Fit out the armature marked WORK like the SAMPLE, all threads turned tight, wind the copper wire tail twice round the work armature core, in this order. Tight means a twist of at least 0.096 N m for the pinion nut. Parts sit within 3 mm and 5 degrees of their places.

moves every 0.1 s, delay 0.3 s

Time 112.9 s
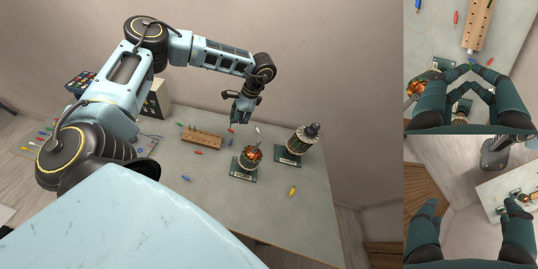C554 R609513208500600500426500567112t519434631i519566631m481566631r481434631e565495157 L540609347486599500501500600002t518509631i519490631m481494630r481506630e473538341 E542554

L532492449500489500500
L523501453500490500500e527498486
L514510465500493500500e519502490
L508513476499495500500e513503493
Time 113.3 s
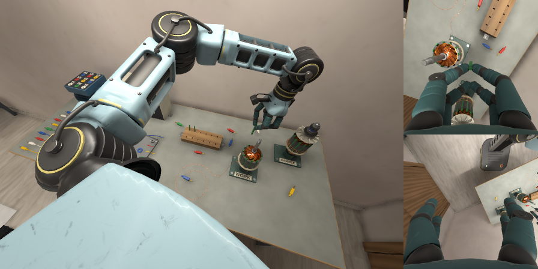C554 R609513208500600500426500567112t519434631i519566631m481566631r481434631e564495157 L556601331486599498485500599002t518509631i519490631m481494630r481506630e488535335 E542554

L503514488
L500511496
L499507499500500499500
hold
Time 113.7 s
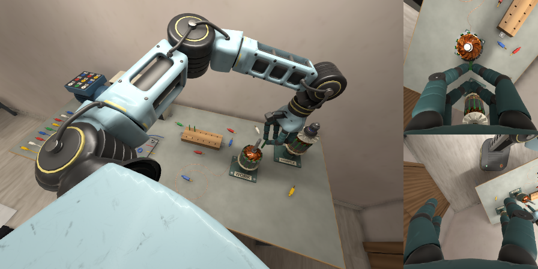C554 R609513208500600500426500567112t519434631i519566631m481566631r481434631e564495158 L560606321485599497478500598002t518509631i519490631m481494630r481506630e494536332 E542554

hold
hold
hold
hold
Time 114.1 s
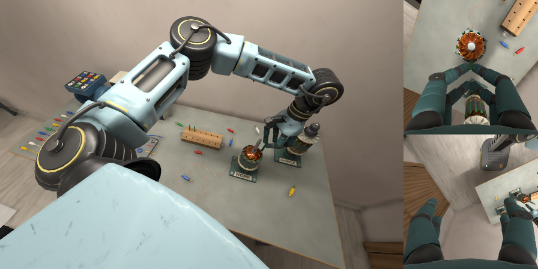C554 R609513208500600500426500567112t519434631i519566631m481566631r481434631e564495157 L561607321486599497478500598002t518509631i519490631m481494630r481506630e494537332 E542554

L498502500
L498504500
L498506500
L499506500
L499506500
L499506500
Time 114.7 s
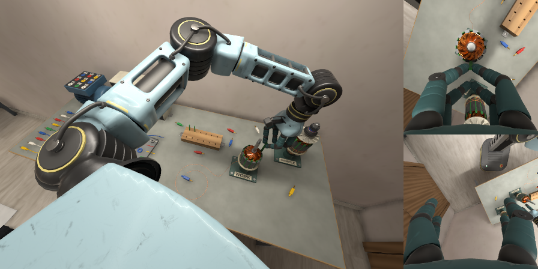C554 R609513208500600500426500567112t519434631i519566631m481566631r481434631e565495157 L560609321486599497478500598002t518509631i519490631m481494630r481506630e494538332 E542554

L498506500
L498507500
L498507500
L498507500
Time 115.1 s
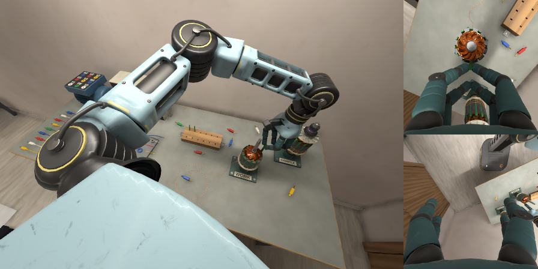C554 R609513208500600500426500567112t519434631i519566631m481566631r481434631e564495157 L561611321486599497478500598002t518509631i519490631m481494630r481506630e494539332 E542554

L498506500
L498506500
L499506500
L499506500
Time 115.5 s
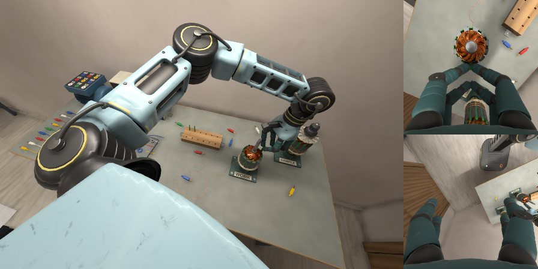C554 R609513208500600500426500567112t519434631i519566631m481566631r481434631e564495157 L560613321486599497478500598002t518509631i519490631m481494630r481506630e494540332 E542554

L499506500
L498506500
L498506500
L498506500
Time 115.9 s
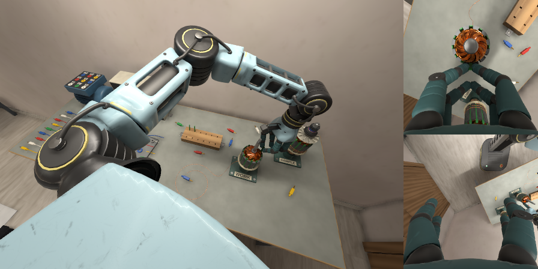C554 R609513208500600500426500567112t519434631i519566631m481566631r481434631e564495157 L560616321486599497478500598002t518509631i519490631m481494630r481506630e495541332 E542554

hold
Lt500493498i500513494
hold
hold
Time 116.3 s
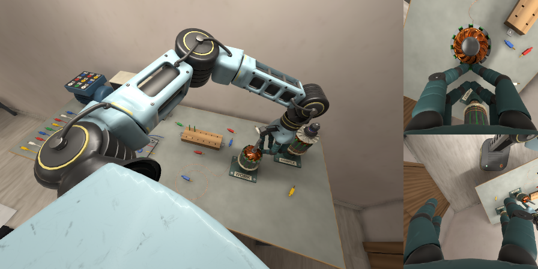C554 R609513208500600500426500567112t519434631i519566631m481566631r481434631e564495157 L560618321486599497478500598002t518509631i519490631m481494630r481506630e495542332 E542554

Lt500496498i500507497m500505498r500495498
Lt500500499i500499500m500501500r500501500
Lt500502499i500498500m500498500r500502500
Lt500504500i500496500m500496500r500504500
Lt500505500i500495500m500494500r500506500
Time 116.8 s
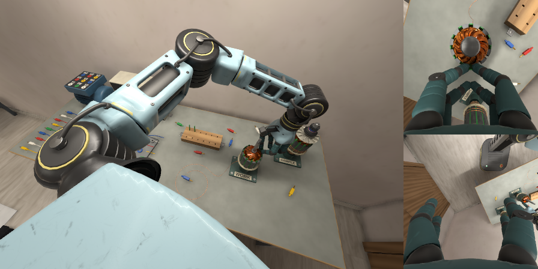C554 R609513208500600500426500567112t519434631i519566631m481566631r481434631e564495157 L560618321486599497478500598003t518509631i519490631m481494630r481506630e495542332 E542554

Li500496500m500494500r500506500
Li500498500m500495501
Lr500503501
hold
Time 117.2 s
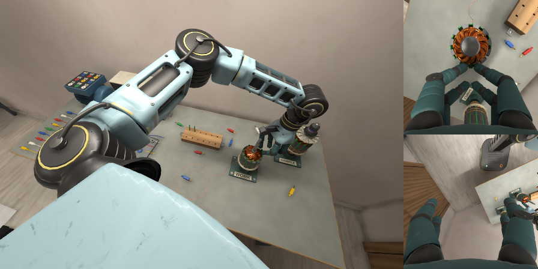C554 R609513208500600500426500567112t519434631i519566631m481566631r481434631e564495157 L560618321486599497478500598013t518514631i519485631m481488630r481512630e495542332 E542554

L499499500
L499496500m500499500
L499491500
L499487505500501500500
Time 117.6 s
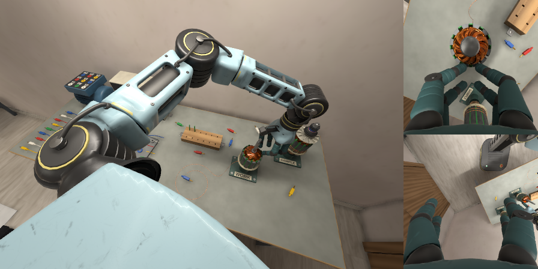C554 R609513208500600500426500567112t519434631i519566631m481566631r481434631e564495157 L560618321486599497478500598014t518515631i519485631m481486631r481515631e495542332 E542554

L501485514500502500500
L499488526500505500500
L493493537500507499500
L481502545500510499500
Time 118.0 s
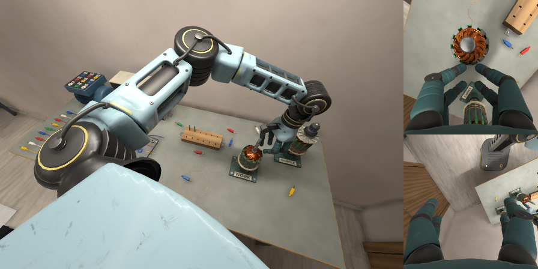C554 R609513208500600500426500567112t519434631i519566631m481566631r481434631e564495157 L561615323486599497479500598014t518515631i519485631m481485631r481515631e495541333 E542554

L466510548500512499500
L452517548500513500500
L441520545501513500500
L435522542501513500500
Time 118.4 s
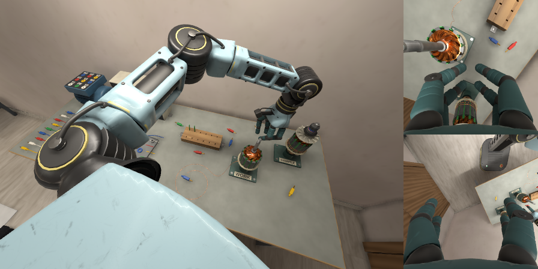C554 R609513208500600500426500567112t519434631i519566631m481566631r481434631e564495157 L556614337487599498490501599014t518515631i519485631m481485631r481515631e488541336 E542554

L432521537501513499500
L429521532500513499500e440504508
L427521527500513500500e440505503
L428522523500512500500e442505498
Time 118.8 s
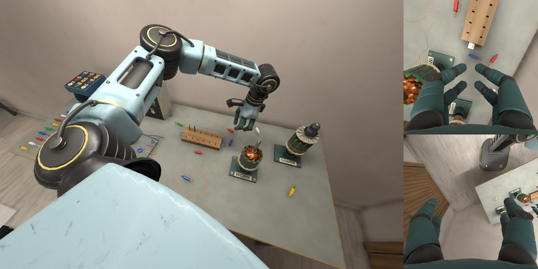C554 R609513208500600500426500567112t519434631i519566631m481566631r481434631e565495157 L534622353487599501506500600014t518515631i519485631m481485631r481515631e469543342 E542554

L431522520500512500500
L441522516500510500500
L453522511500508500500
L468519507501505501500
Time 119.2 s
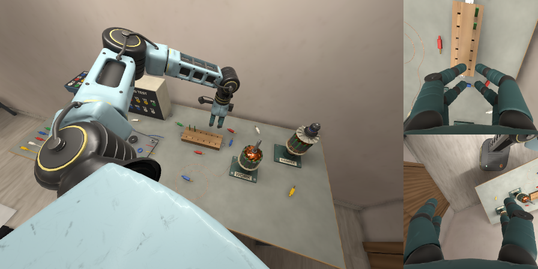C554 R609513208500600500426500567112t519434631i519566631m481566631r481434631e565495157 L509630362489599502522500598014t518515631i519485631m481485631r481515631e447545342 E542554

L483515504501503501500e489509498
L493509501e496507499
Le499505501
L499501499500500500500
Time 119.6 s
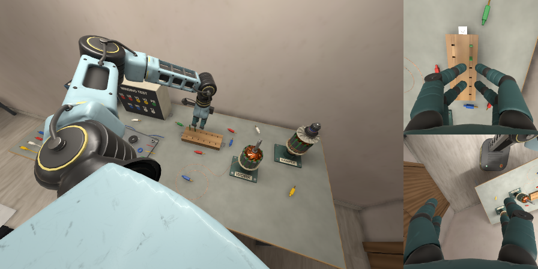C554 R609512208500600500426500567112t519434631i519566631m481566631r481434631e565495157 L496637366489599504529500596014t518515631i519485631m481485631r481515631e438548340 E542554

hold
hold
hold
hold
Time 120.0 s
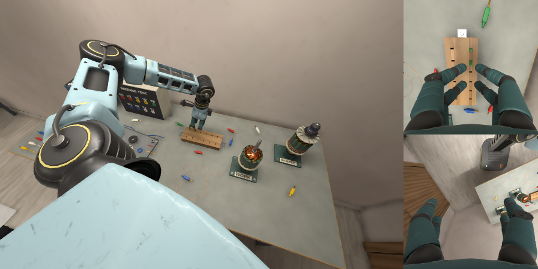C554 R609513208500600500426500567112t519434631i519566631m481566631r481434631e565495157 L495638366488599504530500595014t518515631i519485631m481485631r481515631e437550340 E542554

hold
L501499499
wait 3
L499506499
L499511499
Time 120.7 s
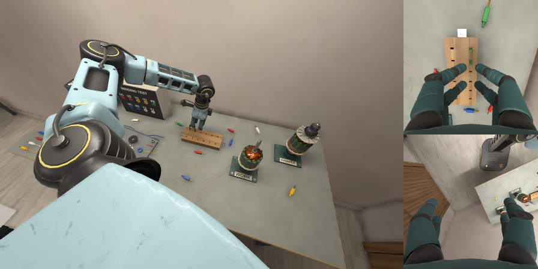C554 R609513208500600500426500567112t519434631i519566631m481566631r481434631e565495157 L496638366488599504530500595014t518515631i519485631m481485631r481515631e438550340 E542554

L499514499
L499512499t500495500i500505500m500505500r500494500
L499508499
L499505499t500495500i500505500m500505500r500494500
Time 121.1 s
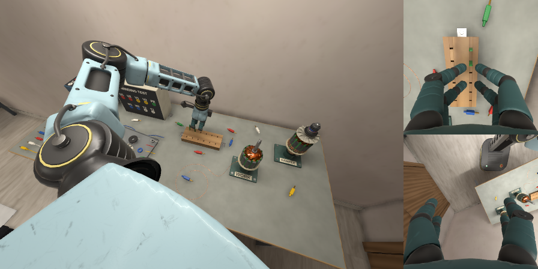C554 R609513208500600500426500567112t519434631i519566631m481566631r481434631e565495157 L496641366488599503530500595014t518515631i519485631m481485631r481515631e439551340 E542554

Lt500495500i500505500m500505500r500494500
Lt500499500i500501500m500505500r500494500
Lt500501500m500505500
Lt500497499i500505498m500503499r500497498
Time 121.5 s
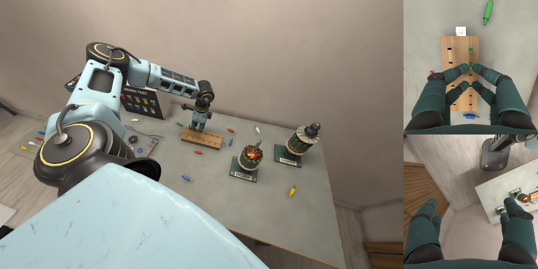C554 R609513208500600500426500567112t519434631i519566631m481566631r481434631e565495157 L495644366488599504530500595005t518510631i519489632m481490631r481509631e439551340 E542554

Lt500493497i500510496m500507496r500492495
Lt500490496i500513494m500511494r500489493
Lm500510495r500489495
Lt500492497r500490495
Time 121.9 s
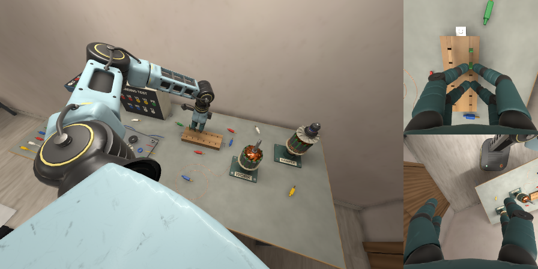C554 R609513208500600500426500567112t519434631i519566631m481566631r481434631e565495157 L495644366488599504530500595003t518509631i519490631m481493631r481506631e439551340 E542554

L500496499
L500492499
L502484498500499500500
L505475497500497500500
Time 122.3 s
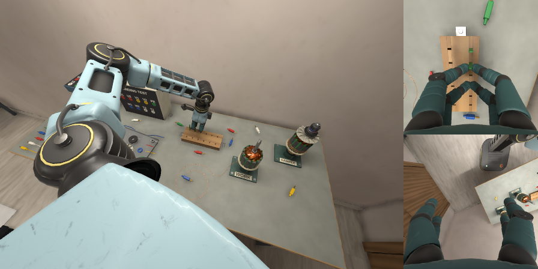C554 R609513208500600500426500567112t519434631i519566631m481566631r481434631e565495157 L495644366488599504530500595002t518508631i519490631m481494631r481505630e439551340 E542554

L515467493500493500500
L528462488500488500500
L544462482500481501500
L556463477500476502500e546487509
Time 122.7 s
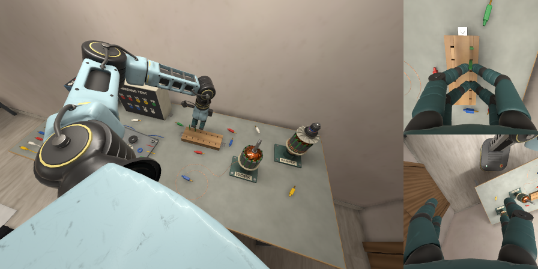C554 R609513208500600500426500567112t519434631i519566631m481566631r481434631e565495157 L498636365488599503526500596002t518508631i519490631m481494631r481505630e438549340 E542554

L564464472500472502500e555484507
L567465468499470501500
L565466464499470501500
L562466460499470501500
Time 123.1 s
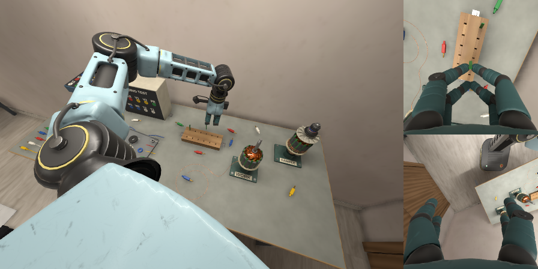C554 R609513208500600500426500567112t519434631i519566631m481566631r481434631e565495157 L516623358486599500500500600002t518508631i519490631m481494631r481505630e452545343 E542554

L559467455499469501500
L556468453499469500500
L550475455499472500500
L543483460499476500500
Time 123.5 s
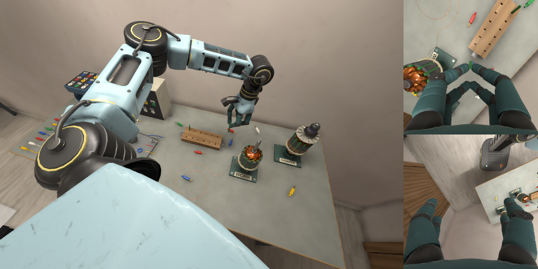C554 R609513208500600500426500567112t519434631i519566631m481566631r481434631e565495157 L538611344485599494463500593002t518508631i519490631m481494631r481505630e472541341 E542554

L531494470499482500500
L520503480499488499500
L509509490500494499500
L503510496
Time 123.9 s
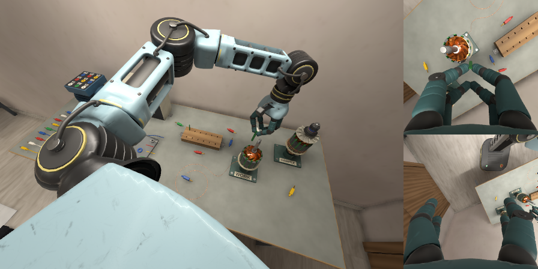C554 R609513208500600500426500567112t519434631i519566631m481566631r481434631e564495157 L555604330487599489436500577002t518508631i519490631m481494631r481505630e486539337 E542554

L499507499
hold
hold
hold
